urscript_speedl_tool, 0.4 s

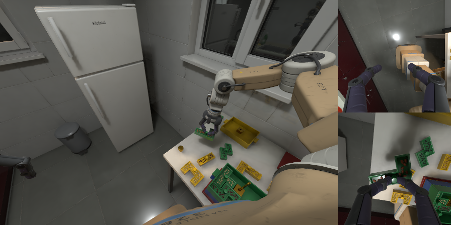R 210 525 405, 1 100 0, 74 -1 -67, 9, tips 0 -13 145, 0 12 146. L -379 312 93, 0 100 0, 90 0 44, 59, tips 0 38 146, 0 -38 146. Base. Head -26 43. Camera 1478, 0 68 73, 100 0 0

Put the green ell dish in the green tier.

speedl(in_tool([0.000, 0.000, 0.000, 0.00, 0.00, 0.00]), a=5) # right
rq_move(255) # right
set_thumb([0.000, 0.000, 0.000]) # right
set_index([0.000, 0.000, 0.000]) # right
speedl(in_tool([0.000, 0.000, 0.000, 0.00, 0.00, 0.00]), a=5) # left
rq_move(134) # left
set_thumb([0.000, 0.000, 0.000]) # left
set_index([0.000, 0.000, 0.000]) # left
set_base([-0.098, 0.007, -0.263])
set_head([0.00, 0.00])
